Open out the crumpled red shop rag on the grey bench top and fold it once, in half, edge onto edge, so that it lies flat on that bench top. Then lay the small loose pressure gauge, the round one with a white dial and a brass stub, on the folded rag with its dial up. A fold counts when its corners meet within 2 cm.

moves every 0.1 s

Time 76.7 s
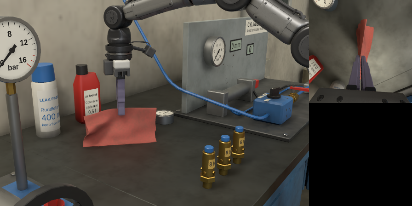C516 R474573464500600500526500403002e539496433

R508497466
R508499465
R509500466
R509502467
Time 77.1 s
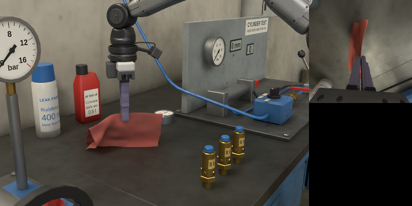C516 R478573449500600500526501403002e544489424

R507502471
R506501478
R503500488
hold
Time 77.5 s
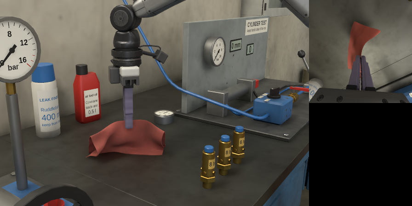C516 R481573439500600501526501403002e546485419

hold
hold
hold
hold
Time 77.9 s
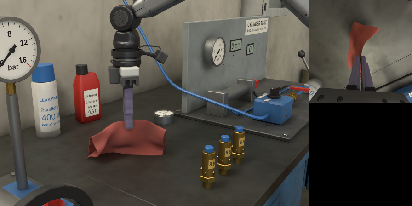C516 R481573439500600500526500403002e546486419

hold
hold
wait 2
R501497498503500501500
R501493496507500502500
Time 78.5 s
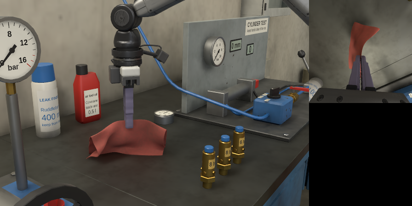C516 R481572439499600504526504403002e547485419

R501489495511500503500
R501488494513500503500
R501489495512500503500
R501492496509500502500
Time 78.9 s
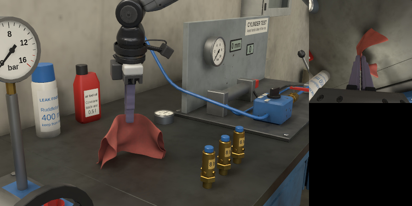C516 R481567437494598521525522406002e552481412

R500496498
R500499499501500501500
hold
hold
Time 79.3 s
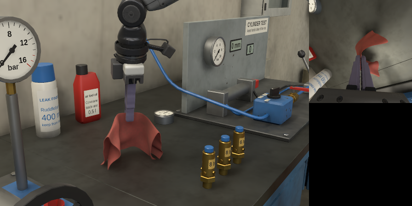C516 R481567436493597523525524406002e553480411

hold
hold
hold
hold
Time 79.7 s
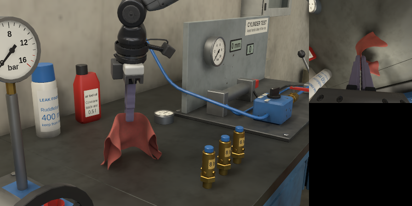C516 R481567436493597523525524406002e553480411

hold
hold
hold
hold
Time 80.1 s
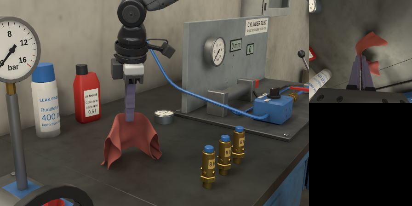C516 R481567436493597523525524406002e553480411

hold
hold
hold
hold
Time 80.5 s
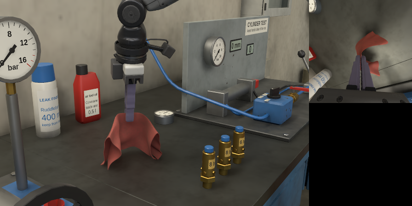C516 R481567436493597523525524406002e553480411

hold
R502502495498500499500
R503505488495500498500
R505507482492500497500
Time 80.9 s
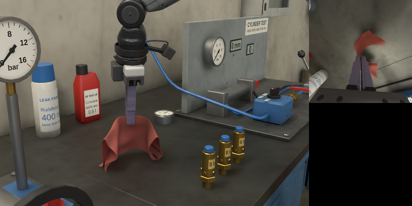C516 R482568433495598518525519405002e553480411

R506508479490500497500
R506510477490500498500
R506511477491500498500
R505509479493500498500
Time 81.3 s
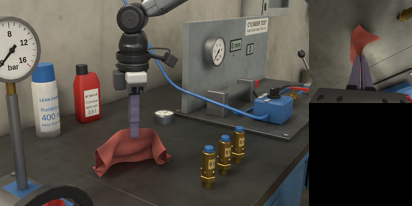C516 R485572424499600505526506404002e552481410

R504507484494500499500
R502504491496500499500
hold
hold
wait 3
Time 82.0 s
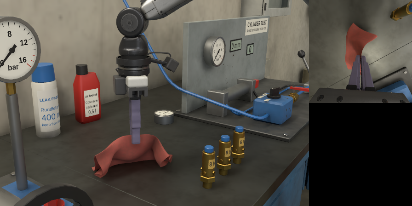C516 R486574419500600500526500403002e551481410

R499492503498500500500
R498484507496500499500
R497476512495500498500
R496473517493500498500
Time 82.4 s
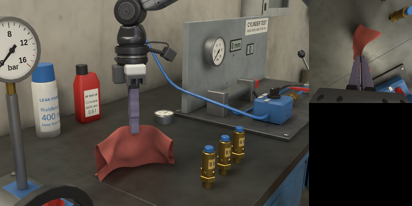C516 R485567422502600495526495404002e552481413

R494477525489500498500
R493485531487500497500
R491492536485500496500
R490495538485500495500
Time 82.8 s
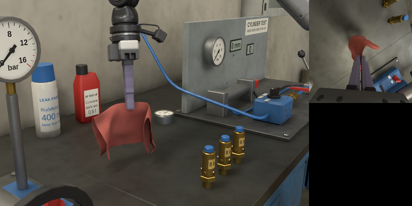C516 R482560436506597476525475406002e545487425

R490497538486500496500
R491497535487500497500
R494498527489500497500
R496499518493500498500
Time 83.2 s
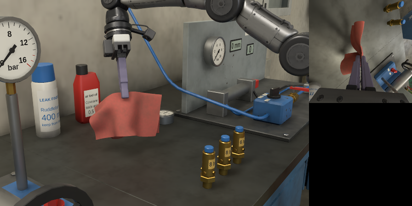C516 R478558451511590457523456413002e534505441

R498500509497500499500
hold
hold
hold
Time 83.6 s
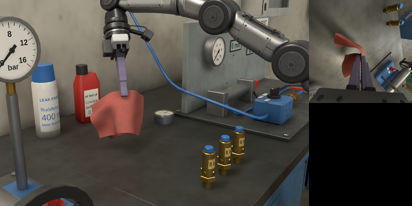C516 R477558453512588455523453415002e532510444

hold
hold
hold
hold
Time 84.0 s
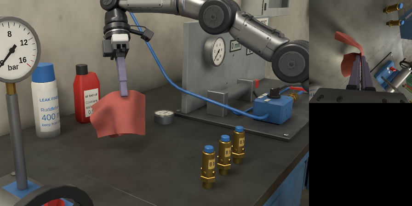C516 R477558453512588455523453415002e532510444

hold
hold
hold
hold
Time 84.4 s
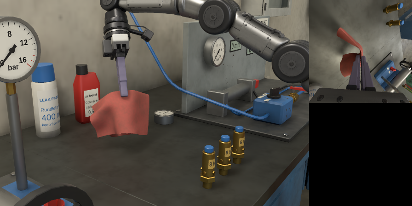C516 R477558453512588455523453415002e532510444

hold
hold
hold
hold
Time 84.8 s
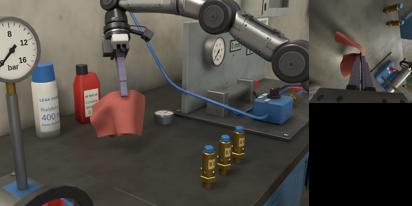C516 R477558453512588455523453415002e532510444

hold
hold
hold
hold
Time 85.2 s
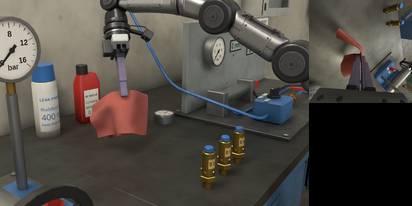C516 R477558453512588455523453415002e532510444

hold
hold
hold
hold
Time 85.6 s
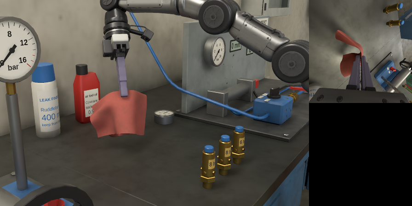C516 R477558453512588455523453415002e532510444

hold
hold
hold
hold
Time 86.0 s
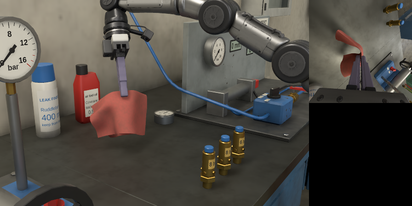C516 R477558453512588455523453415002e532510444

hold
hold
hold
hold
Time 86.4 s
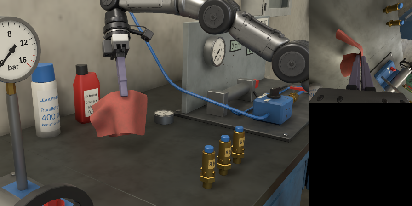C516 R477558453512588455523453415002e532510444

hold
R501504494503500501500
R502509489507500502500
R503512485510500502500
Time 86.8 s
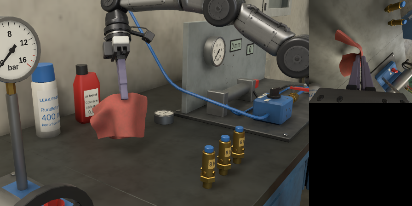C516 R477560451511590458523456413002e534504440

R505514482511500503500
R505512480512500504500
R505510480513500503500
R506509480513500503500
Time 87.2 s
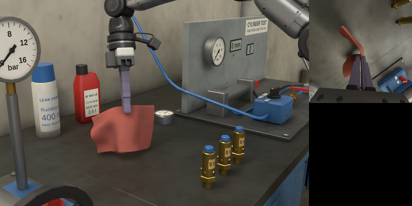C516 R480566442506597476525476406002e542491428

R506509480512500503500
R505509480511500503500
R505509480510500503500
R505508481508500502500
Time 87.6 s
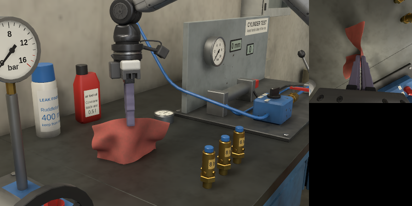C516 R482570433502600494526493404002e548484418

R504507485506500502500
R502504492504500501500
hold
hold
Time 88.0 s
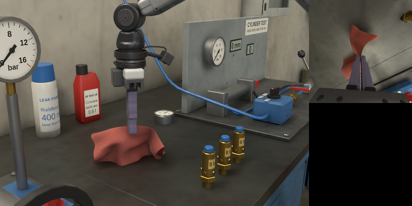C516 R484572429500600500526500403002e550483414

hold
hold
hold
hold
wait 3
